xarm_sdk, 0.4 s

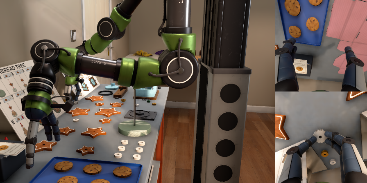R 541 -511 877, 0 0 -100, 47 88 0, 21, tips 0 -20 146, 12 17 147, -12 17 147. L 409 310 983, 0 0 -100, 5 100 0, 126, tips 0 75 145, 12 -74 147, -12 -74 147. Base. Camera 151 960 1302, 2 -97 -25, -100 -2 1
right.set_servo_cartesian([540.6, -510.9, 876.8, 180.0, 0.0, 152.1])
right.set_gripper_position(139)
right.move_thumb(0.0, -20.5, 145.6)
right.move_index(11.5, 17.3, 146.7)
right.move_middle(-11.5, 17.1, 147.1)
left.set_servo_cartesian([408.9, 310.2, 982.6, -180.0, -0.2, 176.9])
left.set_gripper_position(850)
left.move_thumb(0.0, 75.2, 145.4)
left.move_index(11.5, -74.1, 146.5)
left.move_middle(-11.5, -74.0, 146.6)
base.move(0.0, 0.0, 0.0)

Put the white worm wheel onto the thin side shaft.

right.set_servo_cartesian([540.7, -511.7, 889.2, 180.0, -0.1, 152.1])
right.set_gripper_position(38)
right.move_thumb(0.0, -13.7, 143.6)
right.move_index(11.5, 12.4, 145.1)
right.move_middle(-11.5, 12.0, 145.2)
left.set_servo_cartesian([408.9, 310.3, 982.6, -180.0, -0.2, 176.9])
left.move_middle(-11.5, -74.1, 146.5)
base.move(0.0, -0.1, 0.0)
